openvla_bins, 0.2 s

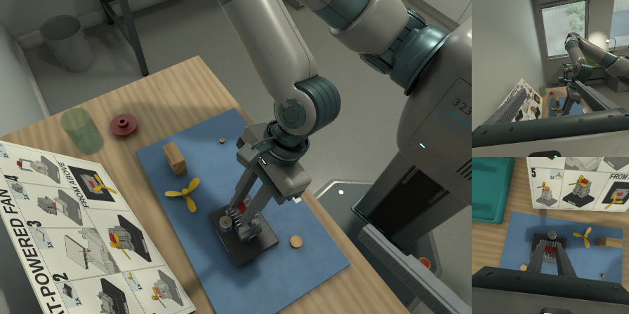R 11 99 632, -33 65 69, -51 -73 45, 27. L 79 117 314, -58 -62 53, 81 -50 30, 128. Camera 724, 0 -52 -85

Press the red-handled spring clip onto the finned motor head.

128 128 129 128 129 128 33 128 128 128 128 128 128 255
